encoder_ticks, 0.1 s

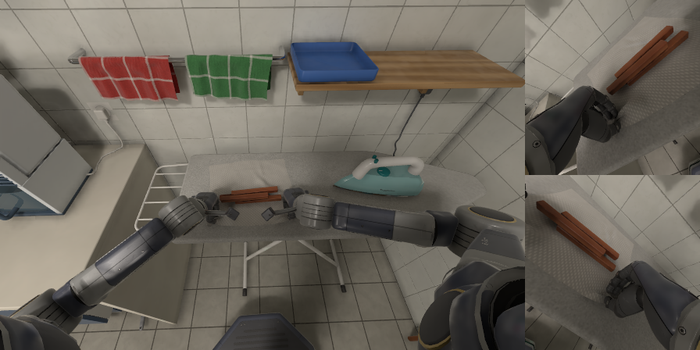R joints 49 62 -111 112 -160 70 -105, 445 -114 893, 1 0 -100, 100 7 1, 8, tips 16 35 123, 21 57 124, 4 60 125, -12 54 122, -28 57 110. L joints 59 41 -100 112 14 -76 50, 445 128 893, -1 0 -100, -100 7 1, 10, tips 15 -35 123, 21 -59 124, 4 -61 124, -13 -57 122, -27 -58 109. Torso joints 637. Base. Camera 109 -5 1494, 64 -4 -77, -7 -100 0
2602,2758,786,3321,225,2846,854,8,16,35,123,21,57,124,4,60,125,-12,54,122,-28,57,110,2718,2517,916,3320,2206,1184,2615,10,15,-35,123,21,-59,124,4,-61,124,-13,-57,122,-27,-58,109,637,0,0,2048

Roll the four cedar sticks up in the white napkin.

2599,2759,789,3315,230,2843,852,0,19,64,109,20,41,117,5,50,121,-12,53,122,-28,55,110,2712,2516,920,3312,2209,1186,2614,0,19,-65,109,20,-43,118,4,-52,121,-13,-56,122,-27,-57,109,637,0,0,2048
